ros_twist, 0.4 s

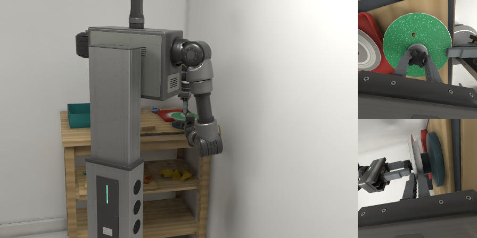R 520 -55 66, 87 50 0, 0 0 -100, 6. L 588 -14 100, 0 0 -100, -97 -26 0, 32. Base. Camera -1404 -827 651, 89 38 -27, 40 -91 4

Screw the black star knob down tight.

right_twist: {linear: {x: 0.000, y: 0.000, z: 0.000}, angular: {x: 0.00, y: 0.00, z: 0.00}}
right_gripper: {position: 0.000}
left_twist: {linear: {x: 0.000, y: -0.002, z: -0.001}, angular: {x: 0.00, y: 0.00, z: -1.96}}
left_gripper: {position: 0.000}
cmd_vel: {linear: {x: 0.000, y: 0.000}, angular: {z: 0.000}}
